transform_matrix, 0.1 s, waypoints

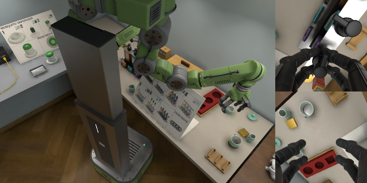R 228 -579 236, 0 0 -100, -65 76 0, 56, tips 18 -36 146, 18 36 147, -18 36 147, -18 -36 146. L 398 66 162, 0 0 -100, 96 29 0, 0, tips 19 6 146, 18 -10 146, -18 -12 146, -18 10 146. Base. Camera -528 -538 1039, 54 38 -75, 57 -82 -1
right matrix: -0.760 -0.650 0.002 0.228 -0.650 0.760 0.004 -0.579 -0.004 0.002 -1.000 0.236; gripper: 0.056; thumb: 0.018 -0.036 0.146; index: 0.018 0.036 0.147; middle: -0.018 0.036 0.147; ring: -0.018 -0.036 0.146
left matrix: -0.287 0.958 -0.002 0.398 0.958 0.287 0.000 0.066 0.001 -0.002 -1.000 0.162; gripper: 0.000; thumb: 0.019 0.006 0.146; index: 0.018 -0.010 0.146; middle: -0.018 -0.012 0.146; ring: -0.018 0.010 0.146
base: 0.000 0.000 0.000

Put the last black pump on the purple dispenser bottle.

right matrix: -0.760 -0.650 0.002 0.228 -0.650 0.760 0.004 -0.580 -0.004 0.002 -1.000 0.236; ring: -0.018 -0.037 0.146
left matrix: 0.183 0.983 -0.004 0.398 0.983 -0.183 0.002 0.066 0.001 -0.004 -1.000 0.161; thumb: 0.018 0.000 0.143; index: 0.018 0.002 0.141; middle: -0.018 -0.002 0.142; ring: -0.018 -0.002 0.141
